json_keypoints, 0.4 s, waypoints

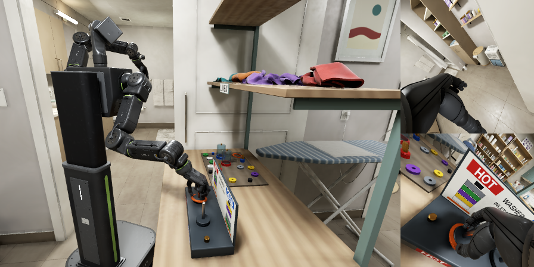R -152 -597 62, 0 1 -100, 31 -95 -1, 31, tips 13 17 104, 19 62 105, 5 60 103, -9 36 47, -18 35 43. L 472 34 493, 0 0 -100, -100 0 0, 81, tips 13 10 103, 18 -89 104, 3 -90 105, -11 -90 102, -24 -88 86. Base. Camera -781 -802 493, 92 29 -27, 31 -95 2
{"right": {"points": [-152.1, -597.7, 182.4, -160.0, -572.7, 62.6, -144.5, -620.9, 62.3], "thumb": [13.1, 17.4, 104.4], "index": [19.4, 61.8, 105.1], "middle": [5.2, 59.6, 103.1], "ring": [-8.6, 36.2, 47.0], "little": [-18.4, 34.8, 42.5]}, "left": {"points": [472.1, 34.2, 612.9, 421.6, 34.1, 492.9, 522.2, 34.3, 492.8], "thumb": [12.7, 10.3, 103.3], "index": [17.7, -89.0, 104.3], "middle": [3.3, -89.5, 105.2], "ring": [-10.5, -90.1, 102.1], "little": [-23.7, -87.9, 85.7]}, "base": [0.0, 0.0, 0.000]}

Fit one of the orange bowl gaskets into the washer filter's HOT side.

{"right": {"points": [-152.5, -605.4, 179.3, -161.6, -575.7, 59.3, -142.7, -634.7, 59.3], "thumb": [12.3, 9.6, 104.4], "index": [19.4, 70.9, 105.1], "middle": [5.2, 70.7, 105.1], "ring": [-8.6, 35.2, 51.0], "little": [-17.5, 33.9, 46.6]}, "left": {"points": [472.3, 33.5, 612.8, 421.9, 33.5, 492.9, 522.5, 33.6, 492.8]}, "base": [-0.2, 0.0, 0.000]}
